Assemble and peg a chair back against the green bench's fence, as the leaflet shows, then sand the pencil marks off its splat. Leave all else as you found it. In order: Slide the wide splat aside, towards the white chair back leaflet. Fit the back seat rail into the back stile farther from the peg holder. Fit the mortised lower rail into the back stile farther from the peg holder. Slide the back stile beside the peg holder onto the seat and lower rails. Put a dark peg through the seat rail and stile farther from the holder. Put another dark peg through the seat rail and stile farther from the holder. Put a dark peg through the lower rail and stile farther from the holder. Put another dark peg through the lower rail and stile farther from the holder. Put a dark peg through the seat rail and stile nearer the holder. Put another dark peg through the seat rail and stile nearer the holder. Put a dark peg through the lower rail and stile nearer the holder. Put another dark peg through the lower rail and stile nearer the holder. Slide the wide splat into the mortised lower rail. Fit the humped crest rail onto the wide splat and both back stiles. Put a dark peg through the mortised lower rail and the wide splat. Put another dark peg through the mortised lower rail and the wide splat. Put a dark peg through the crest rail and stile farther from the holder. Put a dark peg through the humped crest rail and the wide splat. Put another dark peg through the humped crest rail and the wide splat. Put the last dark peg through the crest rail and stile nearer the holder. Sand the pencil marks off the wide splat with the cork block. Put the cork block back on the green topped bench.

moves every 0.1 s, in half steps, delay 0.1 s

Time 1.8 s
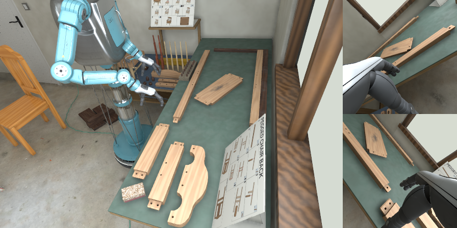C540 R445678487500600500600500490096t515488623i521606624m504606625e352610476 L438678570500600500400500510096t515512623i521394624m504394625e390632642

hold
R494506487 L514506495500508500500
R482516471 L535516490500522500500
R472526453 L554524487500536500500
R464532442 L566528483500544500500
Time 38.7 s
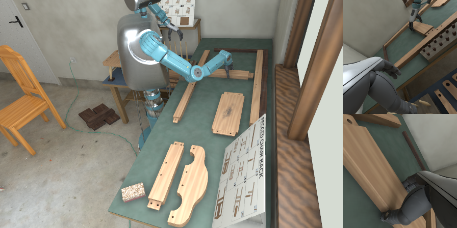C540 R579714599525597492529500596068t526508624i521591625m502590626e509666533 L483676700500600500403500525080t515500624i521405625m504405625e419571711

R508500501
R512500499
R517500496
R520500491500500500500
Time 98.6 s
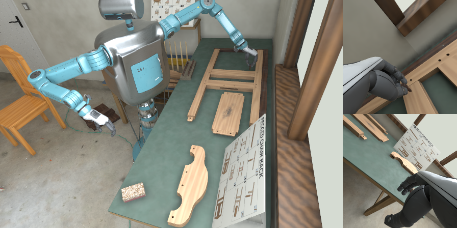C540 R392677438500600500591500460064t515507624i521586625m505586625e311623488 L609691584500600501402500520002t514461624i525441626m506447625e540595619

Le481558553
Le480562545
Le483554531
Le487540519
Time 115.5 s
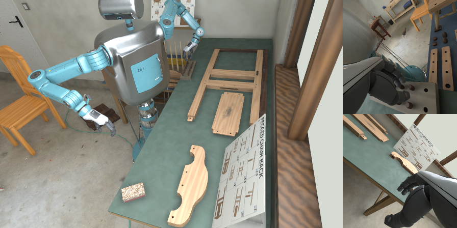C540 R391677438500600500591500460064t515507624i521586625m505586625e311624488 L506700651500600500590500543021t515471625i523435625m506435625e488597661

hold
hold
L500512500
L499522498
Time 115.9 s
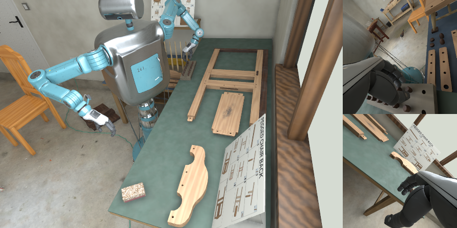C540 R392677438500600500591500460064t515507624i521586625m505586625e311624488 L505701651500600501591500541021t515471625i523435625m506435625e488597661

L499526498
L499524498t500496500i500502500m500503500
L500514500t500494500i500504500m500505500
Lm500505500
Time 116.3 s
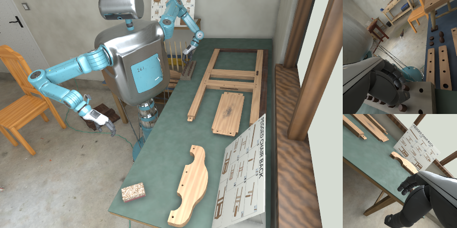C540 R392677438500600500591500460064t515507624i521586625m505586625e311624488 L505706651500600501591500541020t515470625i523436625m506436625e490600661

L500500500t500494500i500504500m500505500
Lt500495500i500504500m500505500
Lt500495500i500504500m500505500
Lt500499500i501500500m500506500
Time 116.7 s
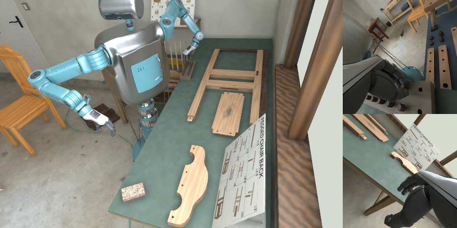C540 R392677438500600500591500460064t515507624i521586625m505586625e311624488 L505707651500600501591500541008t515464625i524440625m506442626e490601661

Lt500495498i500502499m500502499
Lt501489496i499504498m500503497
Lt501486495i499506498m500503497
L500498500t501488496
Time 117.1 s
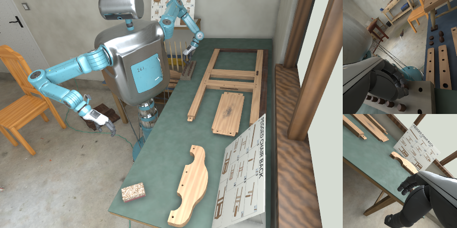C540 R392677438500600500591500460064t515507624i521586625m505586625e311624488 L505707651500600501591500541005t515462625i524441625m506444626e490601661

L500482500m500504498
L500462500t501490497
L502446499i498507498
L509440491500496500500
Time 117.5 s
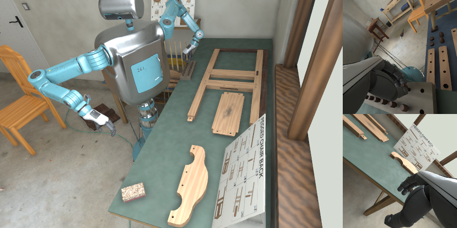C540 R392677438500600500591500460064t515507624i521586625m505586625e311624488 L505703651500600501591500541003t515461624i525441625m506444625e489598661

L538454464498480501500t501489496i498508498m500505498
L572476435498464501500t502487495i498508497
L594492417500456500500t502485495i498509497m499506498
L599498411500452500500m499506497
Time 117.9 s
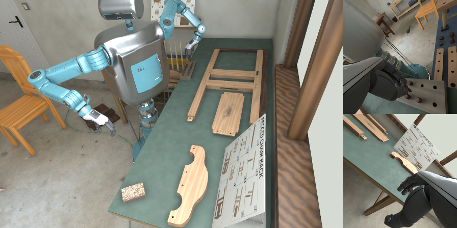C540 R391677438500600500591500460064t515507624i521586625m505586625e311624488 L513693644500600501585500553003t515461624i524441626m507444625e489594660

L599500408499450498500t502486495
L599500408499450498500i498510496m500503498
L601500410499452498500
L601500410499452498500i497512496m501500501
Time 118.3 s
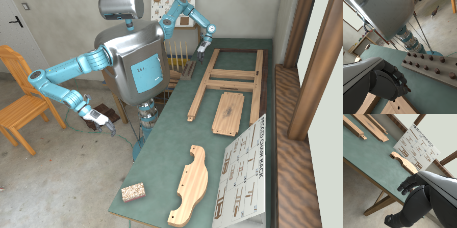C540 R392677438500600500591500460064t515507624i521586625m505586625e311624488 L534693625499600501561500579000t515459624i525440626m506448623e501600658

L599500408499450498500
L599500408499450498500
L601500410500450497500
L601500410500450497500
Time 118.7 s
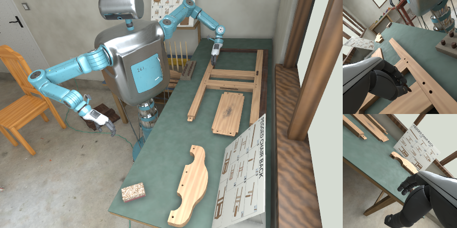C540 R392677438500600500591500460064t515507624i521586625m505586625e311624488 L554693605499600500529500596000t516459624i524439626m506448624e513606652

L601502410499450498500
L602502409499450498500
L602500409500452497500
L601500410500452497500
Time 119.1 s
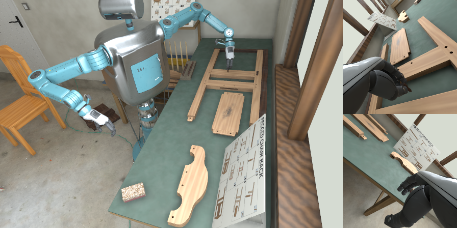C540 R392677438500600500591500460064t515507624i521586625m505586625e311624488 L576693586498600500493500600000t516459624i524439626m506448624e526611643

L601500410500450497500
L601500410500450497500
L599500411500452497500t501488495i497513495m500499500
L592502419500456497500
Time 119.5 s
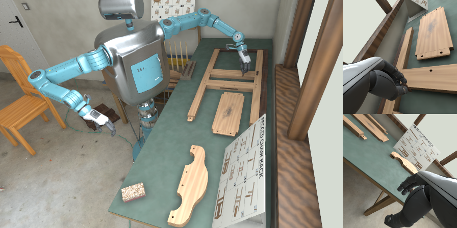C540 R392677438500600500591500460064t515507624i521586625m505586625e311624488 L596693566498600500459499591000t516459624i524439626m506448624e537619629

L570516439500466497500
L544530462502478496500i498512496m500498501
L523524484502488496500
hold
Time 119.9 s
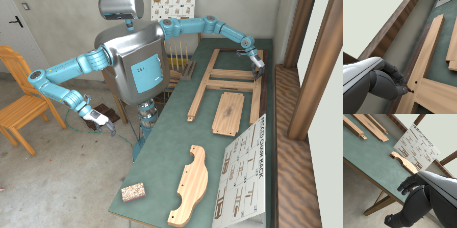C540 R392677438500600500591500460064t515507624i521586625m505586625e311624488 L611696553498600500438499578000t515459624i524439626m506448623e544625614

L501502502i497514495
hold
L501502502
L501508502
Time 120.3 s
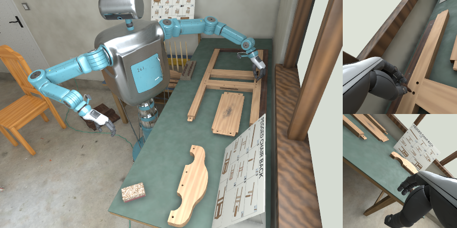C540 R392677438500600500591500460064t515507624i521586625m505586625e311624488 L612697552499600500436500577000t515459623i525440626m506447624e544626613

L500516500
L500522500
L500522500
L500524500e501504492
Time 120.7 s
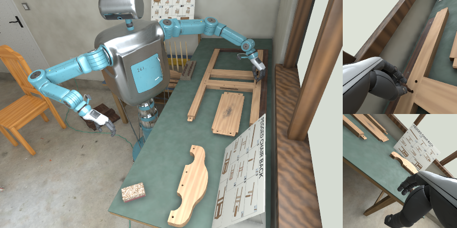C540 R392677438500600500591500460064t515507624i521586625m505586625e311624488 L612700552500600500436500577000t515459623i525440626m506447624e544627612

L500528500
L502528499
L500528500
L498528501
